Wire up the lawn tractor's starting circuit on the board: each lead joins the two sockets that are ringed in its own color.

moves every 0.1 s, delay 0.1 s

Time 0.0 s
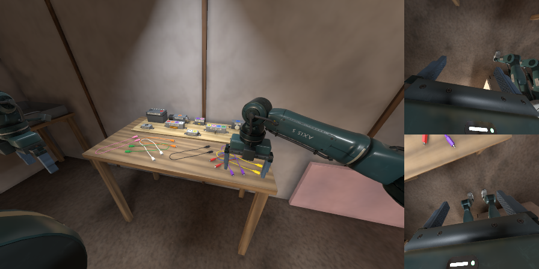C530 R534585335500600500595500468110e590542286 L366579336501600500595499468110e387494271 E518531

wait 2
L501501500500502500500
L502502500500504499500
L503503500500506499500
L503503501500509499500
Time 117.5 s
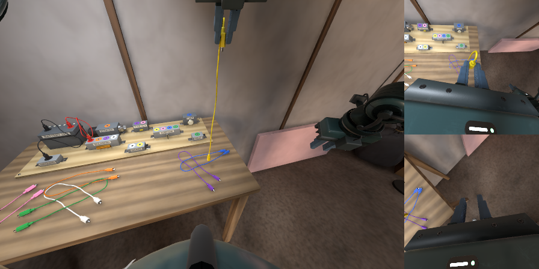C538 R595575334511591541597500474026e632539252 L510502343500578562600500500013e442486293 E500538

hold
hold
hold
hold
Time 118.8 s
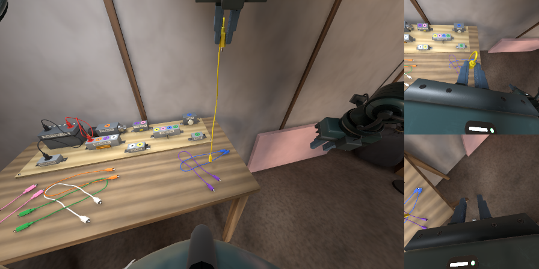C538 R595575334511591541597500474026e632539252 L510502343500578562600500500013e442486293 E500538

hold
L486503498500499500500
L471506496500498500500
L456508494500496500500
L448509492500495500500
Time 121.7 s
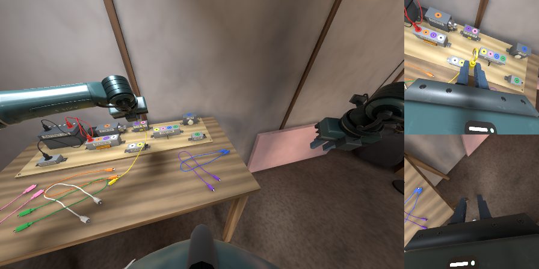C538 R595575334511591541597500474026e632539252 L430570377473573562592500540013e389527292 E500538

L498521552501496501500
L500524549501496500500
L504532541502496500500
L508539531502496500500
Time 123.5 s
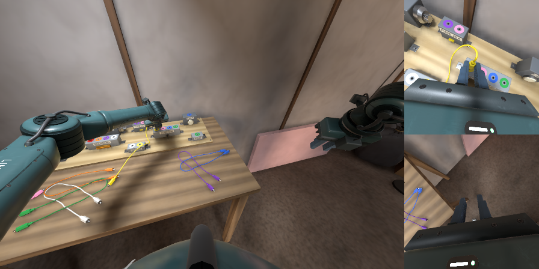C538 R595575334511591541597500474026e632539252 L434601409465572560587500550013e419544311 E500538

L500505503499500500500
L500505503
L500505502
L500505501
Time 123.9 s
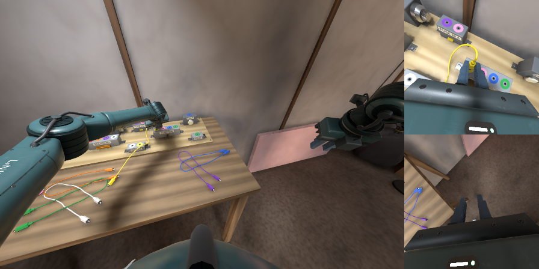C538 R595575334511591541597500474026e632539252 L434603410465572560587501550013e421546311 E500538

L500504501
L500504500
L500505500
L500506500
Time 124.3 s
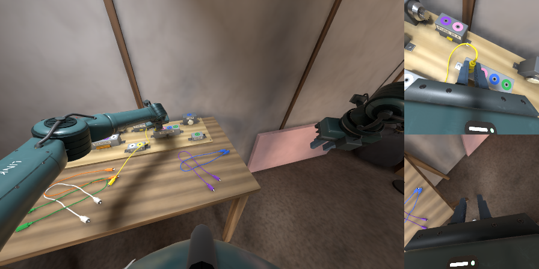C538 R595575334511591541597500474026e632539252 L434604410465572560587500550013e422547311 E500538

L500506499
L500509499499500500500
L500511499
L500510499
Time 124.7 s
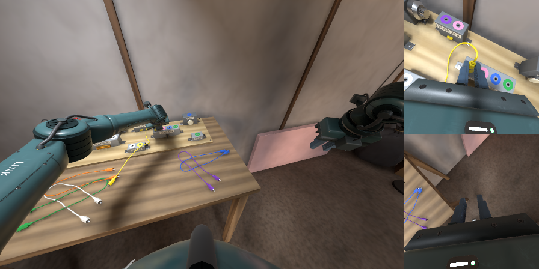C538 R595575334511591541597500474026e632539252 L434606410465572560587501550013e422548312 E500538

L500512499
L500513499
L500513499
L500516498
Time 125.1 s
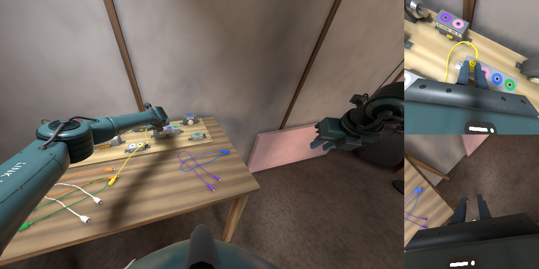C537 R595575334511591541597500474026e632539252 L434607410464571560586501550013e423548312 E500538

L500518498
L500521498
L500523498
L500526498
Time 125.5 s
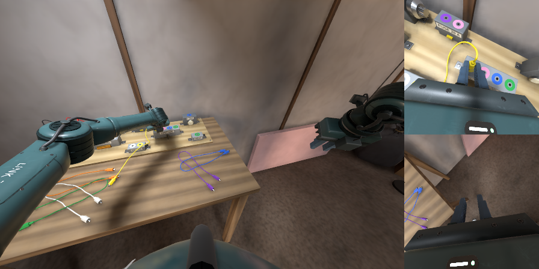C537 R595575334511591541597500474026e632539253 L433607411464570561586500550013e423549312 E500538

L499503503499500500500
hold
hold
L499504502
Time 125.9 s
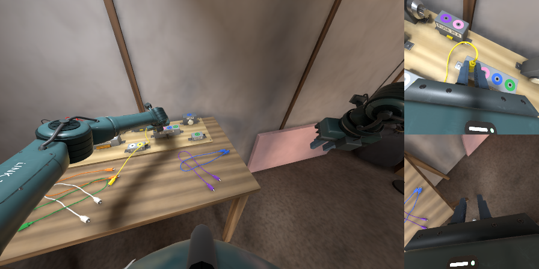C538 R595575334511591541597500474026e632539252 L434607410464570561586501551013e423548311 E500538

hold
hold
L499500502
L499497502
L499496502
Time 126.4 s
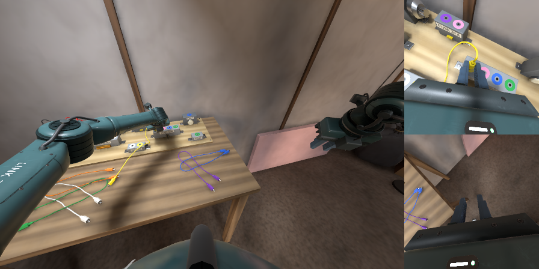C538 R595575334511591541597500474026e632539252 L434607410464571561586501551013e423548312 E500538

hold
hold
L500500500500500500500
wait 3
L500500500500500500510
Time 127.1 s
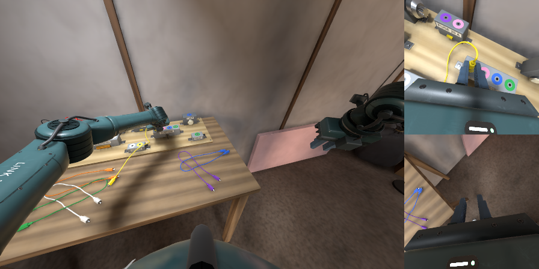C538 R595575334511591541597500474026e632539252 L434607410464571560586501550013e422548311 E500538

L500500500500500500508
hold
hold
L501496498
L505485493500501499500
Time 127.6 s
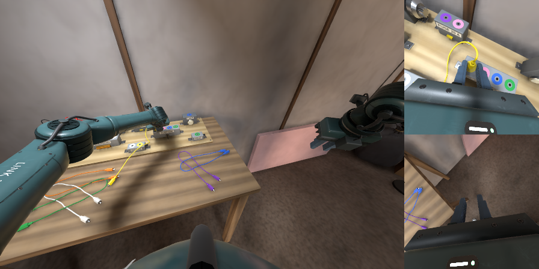C538 R595575334511591541597500474026e632539252 L434607410464571560586501550021e422548311 E500538

L509477487497503498500
L512475480491507495500
L513478474487510494505
L513484469485510493500
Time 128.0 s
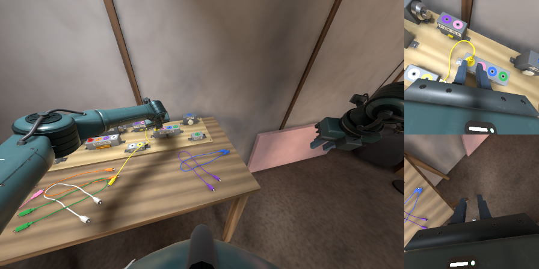C538 R595575334511591541597500474026e632539252 L437599405470576558589500546021e416542310 E500538

L513490465484510494500
L512496462484511494500
L512499461484511495500
L511500461484510496500
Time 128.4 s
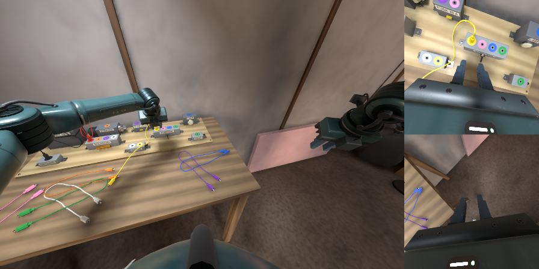C538 R595575334511591541597500474026e632539252 L443594390485589544595500531026e407537306 E500538

L511499460484510496500
L511499459483510496500
L510499462484510497500
L508499468487509498500
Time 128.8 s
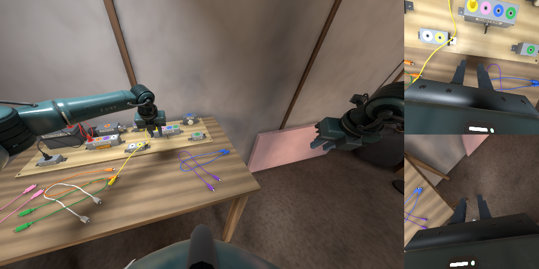C538 R595575334511591541597500474026e632539252 L447593375495596527598500518026e401536303 E500538

L506499477490506499500
L503500488
hold
hold
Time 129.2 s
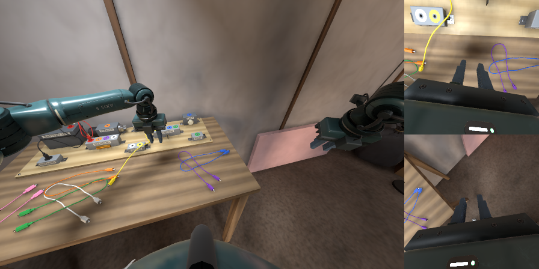C538 R595575334511591541597500474026e632539252 L450593363499599510600500507026e400535302 E500538

hold
hold
B501504500
B503509500
B505514500
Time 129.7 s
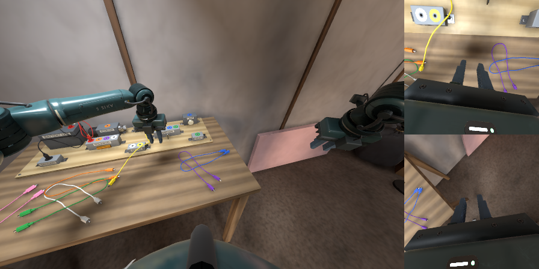C538 R595575334511591541597500474026e632539252 L450593363499600510600501507026e400535302 E500538

B507519500
B509524500
B510528500
B511530500
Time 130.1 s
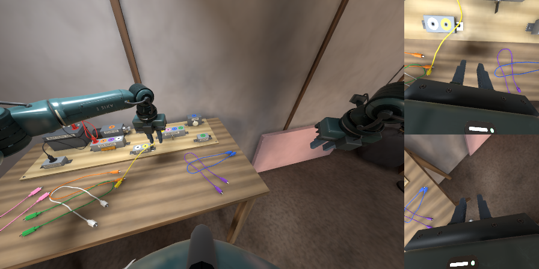C538 R595575334511591541597500474026e632539252 L450593363499600510600501507026e400535302 E500538

B512533500
B513535500
B513537500
B513538500
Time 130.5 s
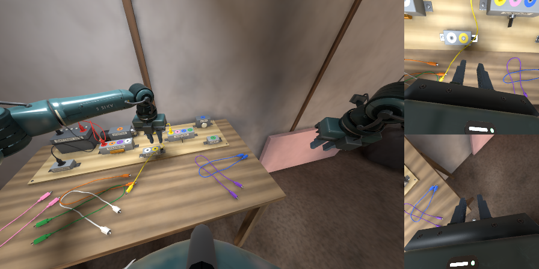C538 R595575334511591541597500474026e634539251 L450593363499600510600500507026e402535301 E500538

B513538500
B513536499
B513535499
B512533500
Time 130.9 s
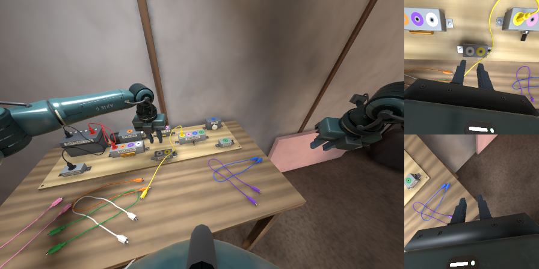C538 R595575334511591541597500474026e634539251 L450593363499600510600500507026e402535301 E500538

B510530500
B509526500
B508522500
B506517500
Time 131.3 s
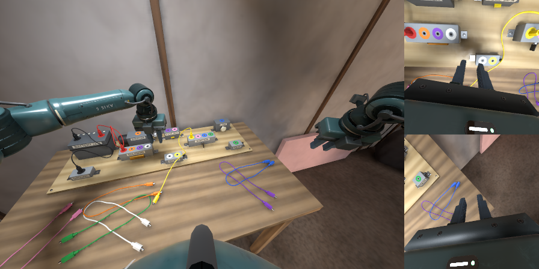C538 R595575334511591541597500474026e634539251 L450593363499600510600500507026e401535302 E500538

B504512500
B503507500
hold
hold
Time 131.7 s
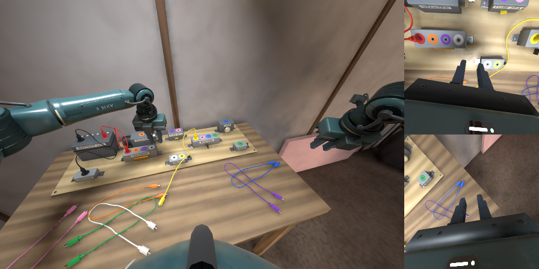C538 R595575334511591541597500474026e632539252 L450593363499600510600500507026e400535302 E500538

hold
hold
hold
L503503490497502500500
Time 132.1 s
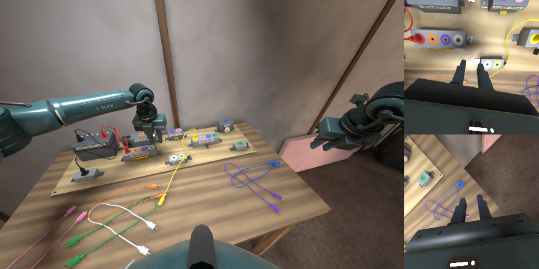C538 R595575334511591541597500474026e632539252 L450593363499600510600500507026e400535302 E500538

L506506478493505500500
L509510467489508500500
L511511460487509500500
L511512457487510500500
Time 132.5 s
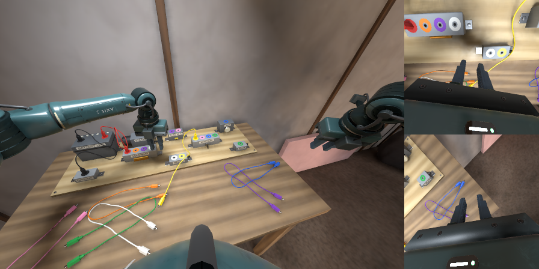C538 R595575334511591541597500474026e632539252 L453596353499600499600501498026e399536302 E500538

L510512457486510500500
L510511457486510501500
L511511458486510502500
L511511457486510502500
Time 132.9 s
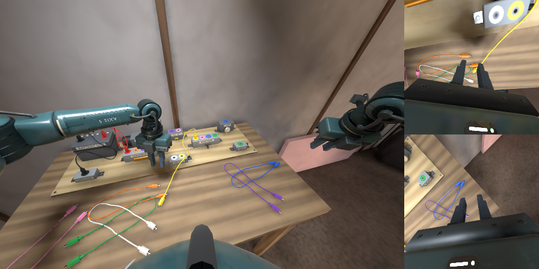C538 R595575334511591541597500474026e632539252 L457601334496598479599500484026e399539301 E500538

L510512458487510503500e508506505
L508515460487510504500e509508505
L505519464487509504500e510512505
L501521474489508503500e511514505
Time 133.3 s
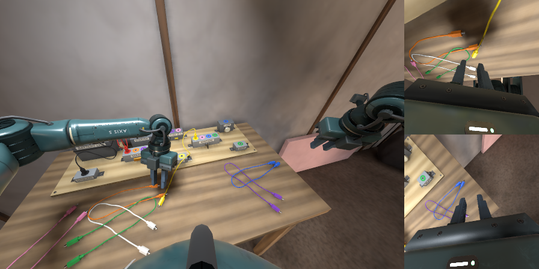C538 R595575334511591541597500474026e632540252 L461607317487592462595501469026e402543303 E500538

L498522484492507503500e509513504
L498518492495504501500
L498514496
L498508498
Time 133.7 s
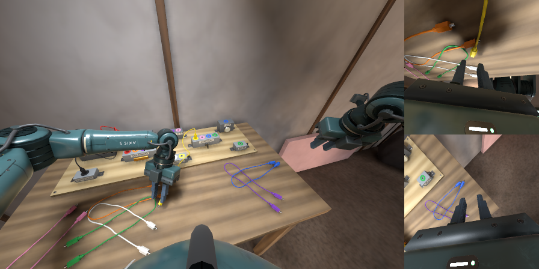C538 R595575334511591541597500474026e632539252 L460615311481587454592500461026e405548305 E500538

L499504498
L500502499500500501500
L500501500
hold
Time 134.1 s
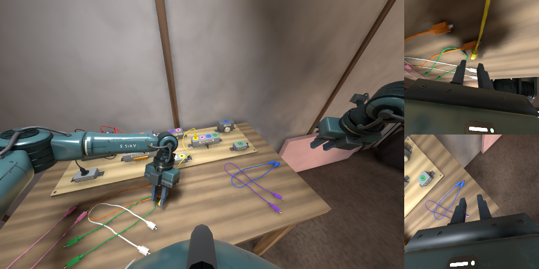C538 R595575334511591541597500474026e632539252 L460617310480587454592500461026e405549304 E500538

hold
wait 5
L500502497500499499500
L499505495
L498508495500499500500
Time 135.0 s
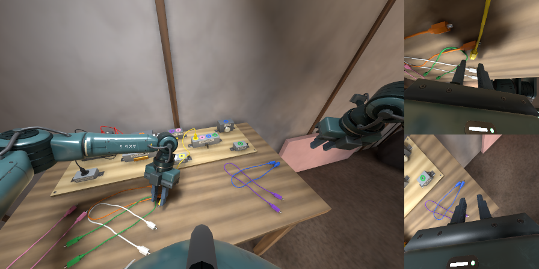C538 R595575334511591541597500474026e632539252 L460617310481587454592500462026e405549304 E500538

L498510497500498500500
L499510498500499500500
L500509499
L501507500
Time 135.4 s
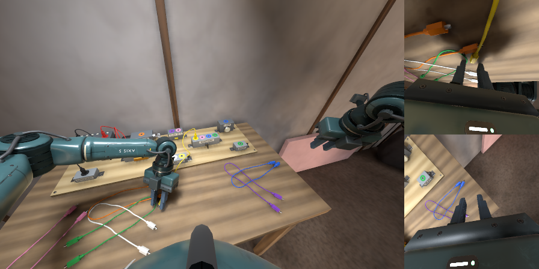C538 R595575334511591541597500474026e632539252 L459621308482587453593500463026e404551304 E500538

L500505501
hold
hold
L500502500500500500474
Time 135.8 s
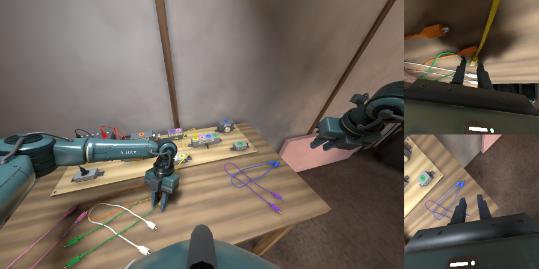C538 R595575334511591541597500474026e632539252 L459622309482587453593500463026e405552304 E500538

hold
hold
hold
hold
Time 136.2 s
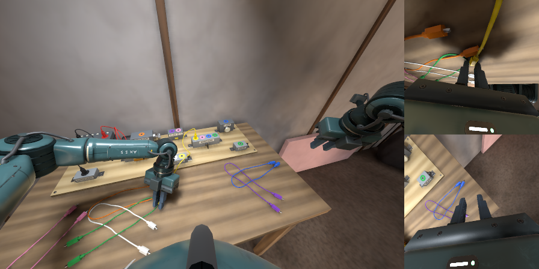C538 R595575334511591541597500474026e632539252 L459622309481586453593500464013e405552304 E500538

hold
L501489499
L503479498
L512484492
L521499486
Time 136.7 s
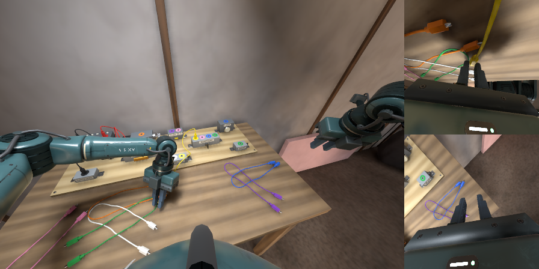C538 R595575334511591541597500474026e632539252 L459618308482587454593500463013e404550304 E500538

L517516488
L507525495500500500513
L500519499
hold
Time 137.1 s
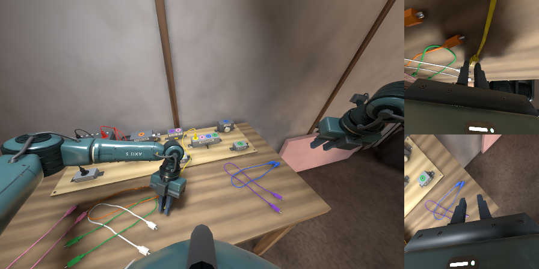C538 R595575334511591541597500474026e632539252 L465623304481586453593500463015e408554305 E500538

hold
L496504502
L497498503
L497492504
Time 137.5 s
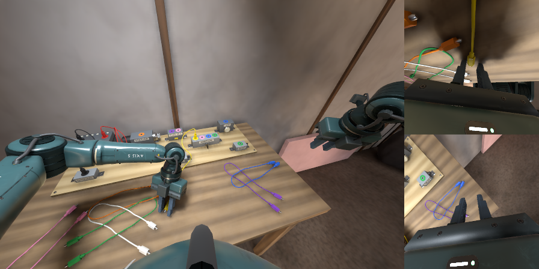C538 R595575334511591541597500474026e632539252 L466623304482586453593500463025e409554306 E500538

L502488508e500489502
L505489511
L505493511
L503496509
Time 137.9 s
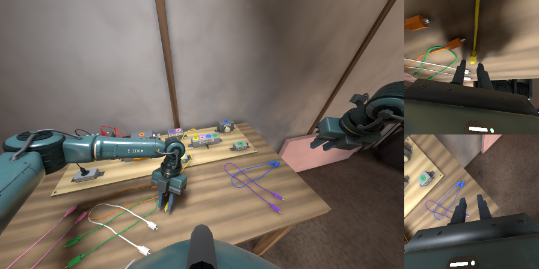C538 R595575334511591541597500474026e632539252 L466620306482587454593500464026e410552306 E500538

L501498505
L501499502
hold
hold
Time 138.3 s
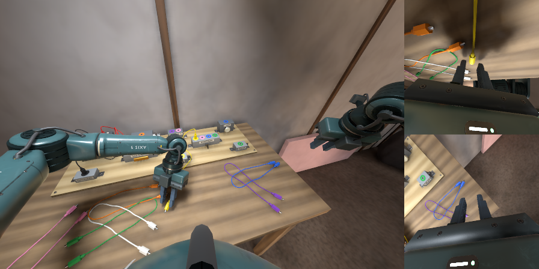C538 R595575334511591541597500474026e632539252 L467619309482587453593500463026e411551307 E500538

hold
L500500500
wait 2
L500490500499499500500
L500479500498498500500
L500472502494497502500
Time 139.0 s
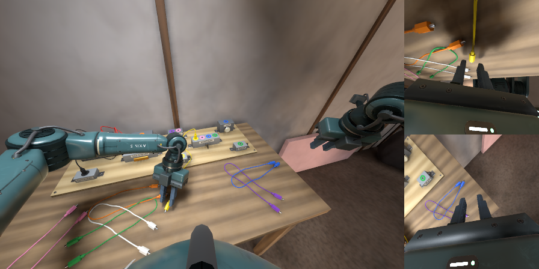C538 R595575334511591541597500474026e632539252 L468616309482586453593500464026e411551307 E500538

L501473504490495504500
L501489508488493504500
L501507510488493504500
L500517504490495503500
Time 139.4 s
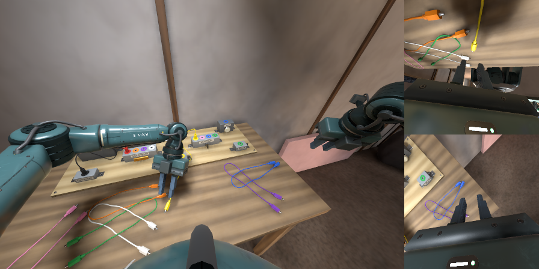C538 R595575334511591541597500474026e632539252 L468608312483578440596500472026e413548308 E500538

L499518497492496502500
L498515493
L499512495498499501500
L499507497
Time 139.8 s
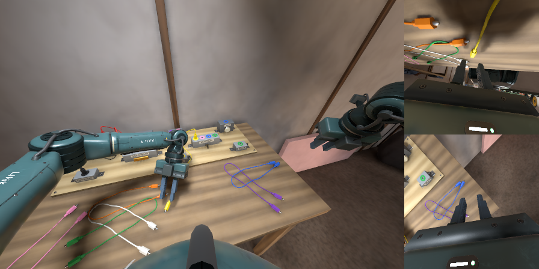C538 R595575334511591541597500474026e632539252 L468614311484571431597499477026e417554309 E500538

L500504499
hold
L500501500
hold
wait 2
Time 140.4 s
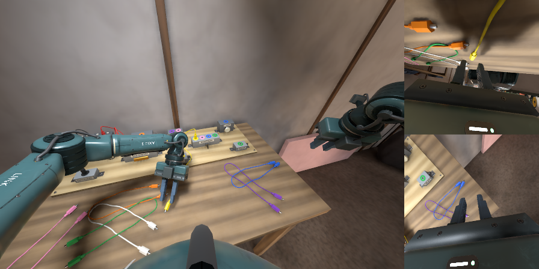C538 R595575334511591541597500474026e632539252 L467617311484570431597500477026e417556308 E500538

L500502498
L499505496
L499508495501500500500
L499509496
L499510498
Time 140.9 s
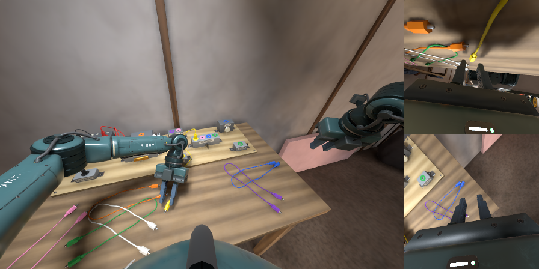C538 R595575334511591541597500474026e632539252 L467619309484571431597500477026e417556308 E500538

L499509500
L500507500
L500505500
hold
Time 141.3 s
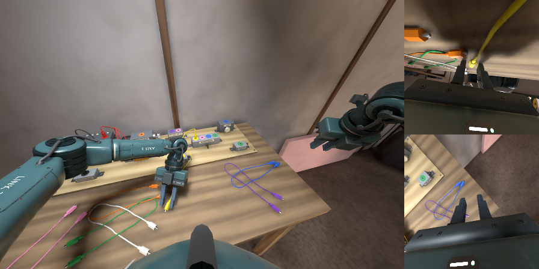C538 R595575334511591541597500474026e632539252 L467622309484571432597500477026e417558308 E500538

hold
L501500500500500500474
hold
hold
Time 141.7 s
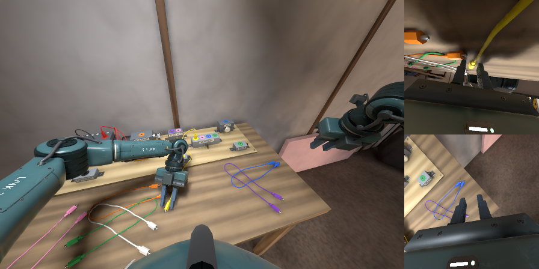C538 R595575334511591541597500474026e632539252 L467623309484571431597500477021e417559308 E500538

hold
hold
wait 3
L500490503502499499500
L501480506505498498500
